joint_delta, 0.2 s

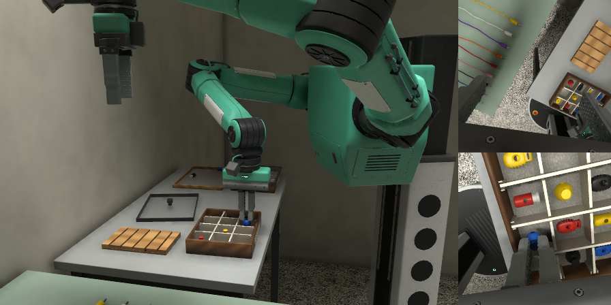R joints 100 -1 -106 109 -86 71 37, 377 115 54, 0 0 -100, 95 -32 0, 9. L joints 124 46 -103 79 111 -106 34, 622 343 374, 0 0 -100, 0 -100 0, 110. Torso joints 555. Camera 508 1000 419, -10 -97 -22, -99 10 -1

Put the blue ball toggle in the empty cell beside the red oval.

R489497487497485491503491
